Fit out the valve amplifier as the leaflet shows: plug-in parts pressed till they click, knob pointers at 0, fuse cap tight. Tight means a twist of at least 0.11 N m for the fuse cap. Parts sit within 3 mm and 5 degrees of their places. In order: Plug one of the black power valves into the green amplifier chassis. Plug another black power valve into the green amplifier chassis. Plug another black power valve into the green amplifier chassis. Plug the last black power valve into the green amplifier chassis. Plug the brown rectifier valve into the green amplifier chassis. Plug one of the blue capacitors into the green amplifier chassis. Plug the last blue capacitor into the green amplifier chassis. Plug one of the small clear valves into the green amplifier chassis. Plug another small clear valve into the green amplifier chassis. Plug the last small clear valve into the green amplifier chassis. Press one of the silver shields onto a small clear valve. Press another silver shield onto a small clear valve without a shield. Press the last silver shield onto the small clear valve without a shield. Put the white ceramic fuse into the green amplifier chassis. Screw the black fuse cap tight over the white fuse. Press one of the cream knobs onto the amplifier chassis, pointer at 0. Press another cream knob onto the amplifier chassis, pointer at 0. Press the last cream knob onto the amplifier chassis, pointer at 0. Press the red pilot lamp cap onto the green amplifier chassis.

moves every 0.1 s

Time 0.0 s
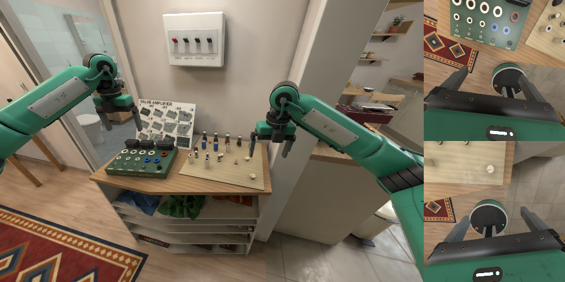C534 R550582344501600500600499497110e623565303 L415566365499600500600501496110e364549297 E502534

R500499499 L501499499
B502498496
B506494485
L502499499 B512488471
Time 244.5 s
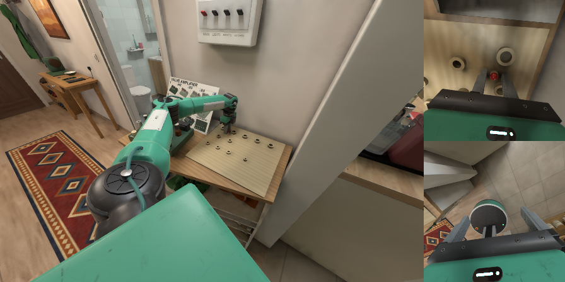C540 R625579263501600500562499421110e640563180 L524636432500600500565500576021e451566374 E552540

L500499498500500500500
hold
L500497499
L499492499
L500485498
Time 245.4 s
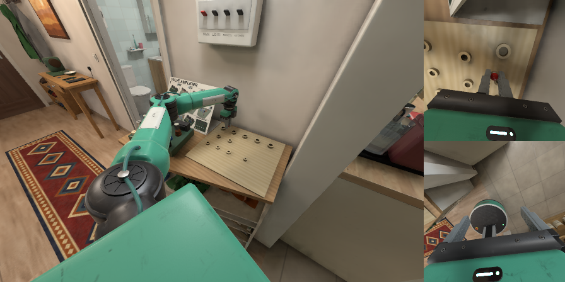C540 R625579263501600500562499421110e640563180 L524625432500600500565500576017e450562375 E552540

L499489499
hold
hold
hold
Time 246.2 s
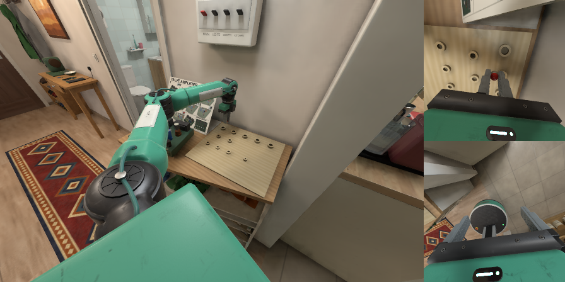C540 R624579263500600500562499421110e640563180 L520613430500600500566500575017e446559374 E552540

L457461484500502500500
L447466480500503500500
L441473477500504500500
L438479476499505500500
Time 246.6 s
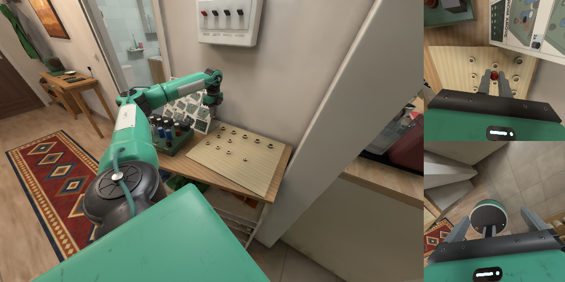C540 R625579263501600500562499421110e640563180 L498601423500600501569499572017e426556368 E552540

L437485476499506500500
L436490476499506501500
L435495475499506501500
L435497475499506500500e452502464
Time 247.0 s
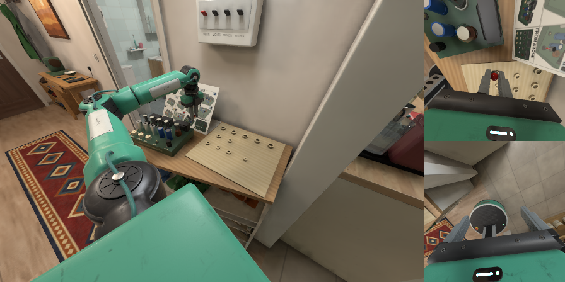C540 R625579263500600500562499421110e640563180 L472597413500600500575499566016e403555356 E552540

Re500502501 L435499475500506500500e455505461
L435499476500506501500e458505459
L436499476500505501500e462504457
L436502476499505500500e466505455
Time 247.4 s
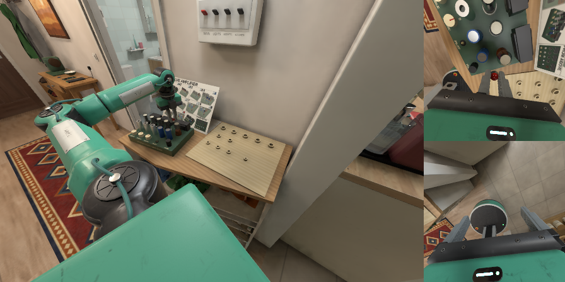C540 R625578263500600500562499421110e640562181 L445596404500600501580499559016e385556338 E552540

L438512477499504500500e470504455
L444522479500503500500e474503456
L458532484e482503466
L474536489500501501500e489503478
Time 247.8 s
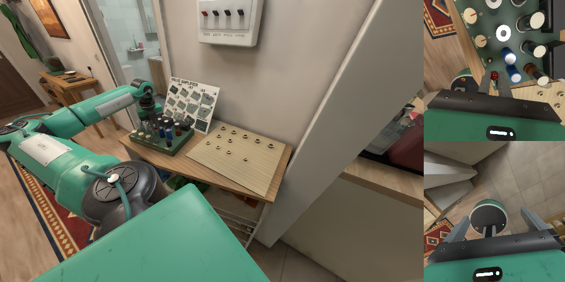C540 R625579263501600500562499421110e641563181 L425608397501600500583499556016e374559320 E552540

L488530495e496503491
L496520498e499501498
L500509499
hold
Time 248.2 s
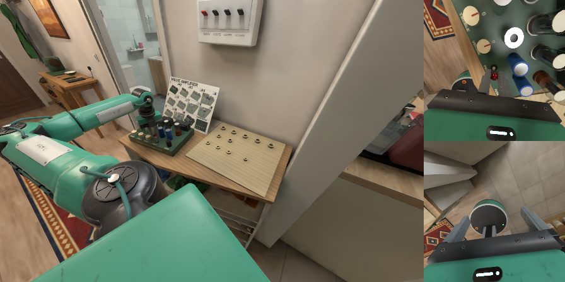C540 R625579263501600500562499421110e640563181 L423616396500600500583500556016e373559317 E552540

hold
hold
L500504499
L500509499
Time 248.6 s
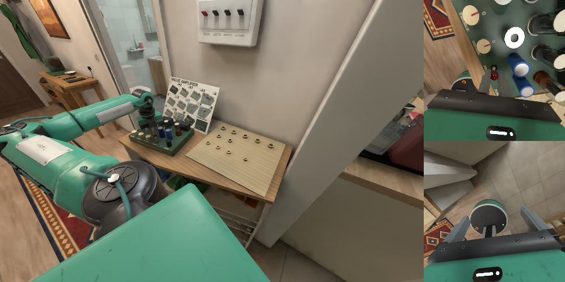C540 R625579263501600500562499421110e640562181 L423617396500600500583500556016e373559317 E552540

L499511498
L499510498
L500509499
L500507499
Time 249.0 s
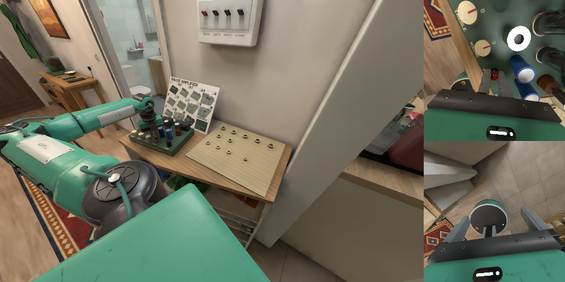C540 R625579263501600500562499421110e640562181 L423622396500600500583500556016e373559318 E552540

L500506499
L500507499
L500507499e500504500
L500506499
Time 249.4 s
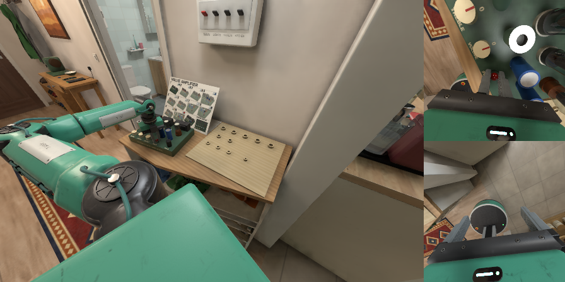C540 R625579263501600500562499421110e640563181 L423624396500600500583500556016e373560318 E552540

L500505499
hold
hold
hold
L500502499
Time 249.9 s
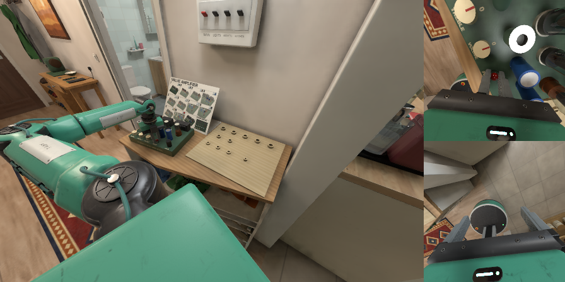C540 R625579263500600500562500421110e640563181 L423624397500600500583500556016e373560318 E552540

L500499499
hold
L500498499
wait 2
L500499499
hold
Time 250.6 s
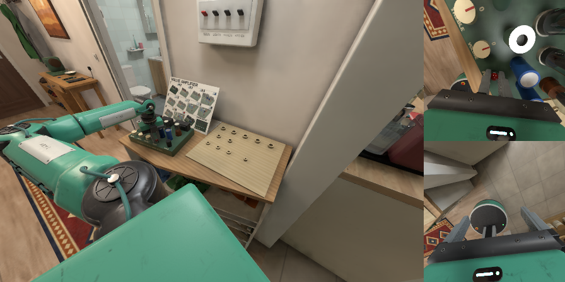C540 R625579263501600500562499421110e640563181 L423624396500600500583500556016e373560318 E552540

hold
L500499499500500500514
L500499499500500500511
hold
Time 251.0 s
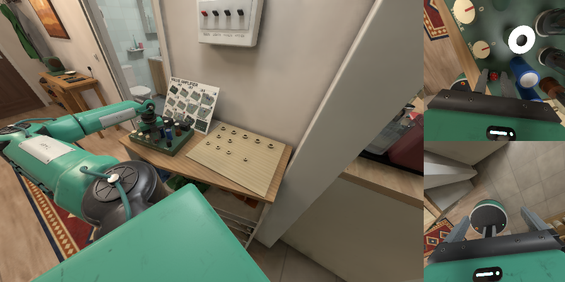C540 R625579263501600500562499421110e640563181 L423624396500600500583500556027e373560318 E552540

hold
L500495498
L500488498
L499474499
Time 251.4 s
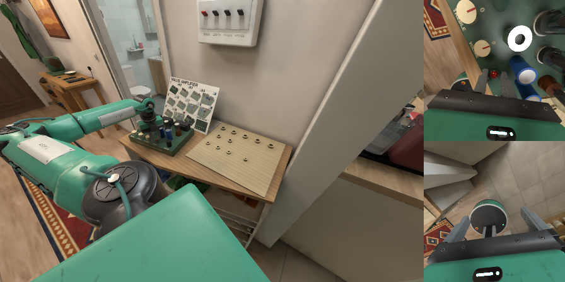C540 R625579263501600500562499421110e640563181 L423621396500600500583500556027e373559317 E552540

L499458499e500500500
L498445498500501500500
L496438497500503500500
Re500501501 L492439497500508500500e501482502
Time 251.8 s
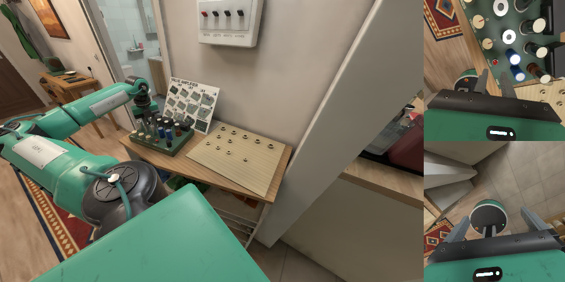C540 R625579263501600500562499421110e640563181 L421599396500600500585500553027e372558317 E552540

L489444498500515500500e500470498
L487458498500519500500e500466496
L487476498500520500500e499477494
L486491498500520500500
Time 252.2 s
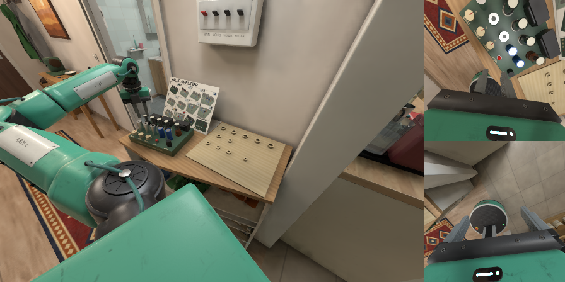C540 R625579263501600500562499421110e640562181 L416584396500600500596499529027e372547315 E552540

L483498497500521500500
L486501498500518500540
L491505498500510501540
L495505498501503501540
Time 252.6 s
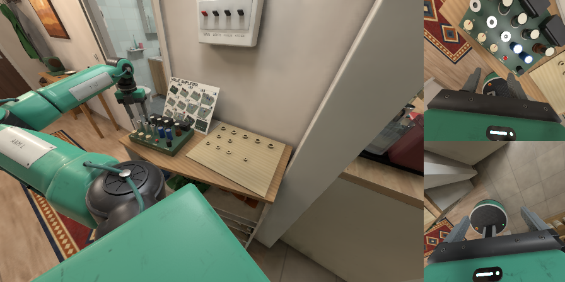C540 R625579263501600500562499421110e641563181 L411586395500600500600500509067e371546313 E552540

L498502498501501500540
L499499498500500500535
hold
L500499499
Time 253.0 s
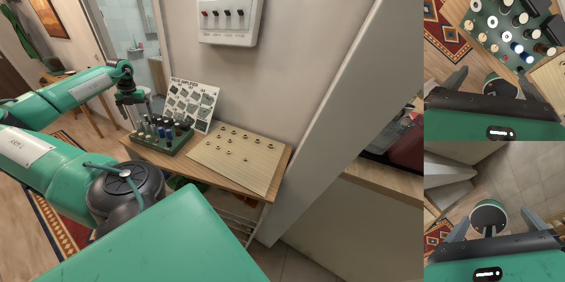C540 R625579263501600500562499421110e640563181 L411586395500600500600500509110e371546312 E552540

hold
hold
hold
hold
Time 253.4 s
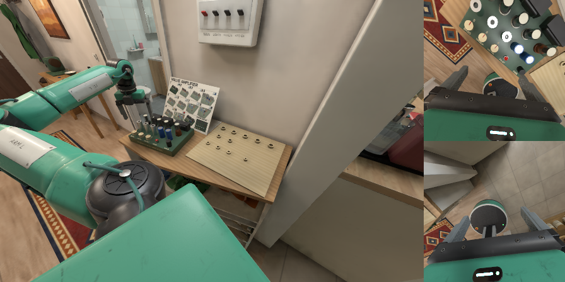C540 R625579263501600500562499421110e640563181 L411586395500600500600500509110e371546312 E552540

hold
hold
hold
hold
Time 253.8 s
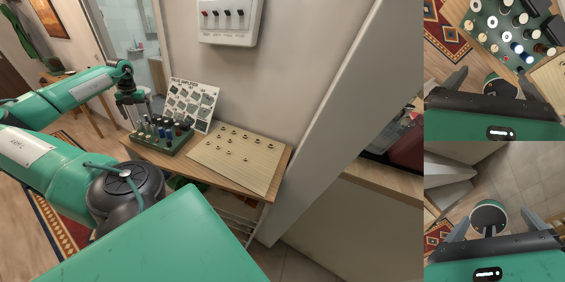C540 R625579263501600500562499421110e640563181 L411586395500600500600500509110e371546312 E552540

done
